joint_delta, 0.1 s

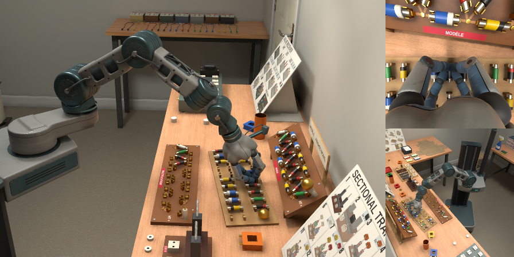R joints 11 58 51 82 -11 22 118, 492 -537 31, 32 -32 -89, -94 -5 -32, 7, tips 0 -10 152, 7 0 151, 0 16 156, -17 0 156. Torso joints 582. Base. Camera -587 -1161 794, 70 57 -44, 64 -77 1

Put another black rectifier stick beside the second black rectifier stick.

R499501481503498516503493t500513492i478500484m500468477r533500477 B500500500
